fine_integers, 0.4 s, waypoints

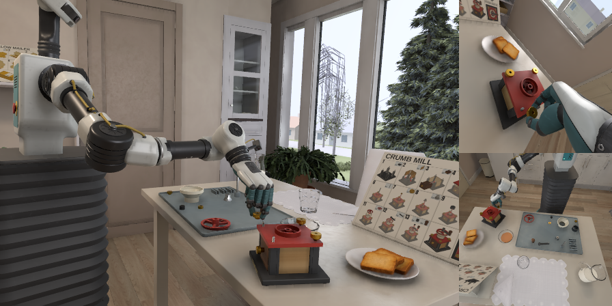R 378 -641 885, -2 -1 -100, 11 -99 1, 10, tips 17 28 124, 17 61 126, 6 45 63, -10 43 56, -22 42 51. Base. Camera -195 -1233 1143, 62 78 -12, 78 -62 3
37766,-64102,88451,31295,1697,-253,976,1671,2844,12441,1651,6117,12593,621,4523,6274,-1027,4285,5599,-2206,4202,5064,0,0,0

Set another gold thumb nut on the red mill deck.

34872,-71295,88730,31187,-3028,-357,0,1821,4361,12031,1832,4628,12080,620,4524,6264,-1062,4231,5583,-2141,4123,5127,-5,7,-1
